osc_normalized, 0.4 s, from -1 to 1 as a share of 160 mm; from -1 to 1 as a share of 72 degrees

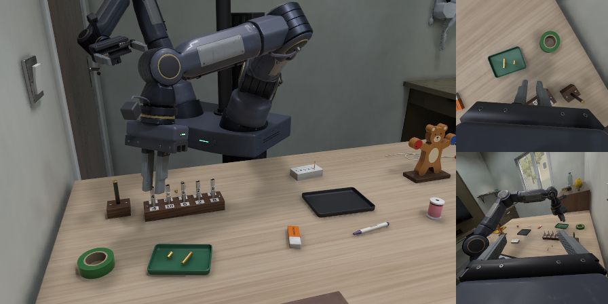R 353 -69 313, 18 98 -10, 95 -20 -22, 110. L 628 307 116, 25 5 -97, 18 -98 0, 18. Camera 1034 776 426, -75 -54 -37, -58 81 -2

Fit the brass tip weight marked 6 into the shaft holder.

[0.001, -0.005, 0.000, 0.000, 0.000, 0.000, -1.00, -0.053, -0.545, 0.006, -0.024, 0.120, 0.000, 0.67]
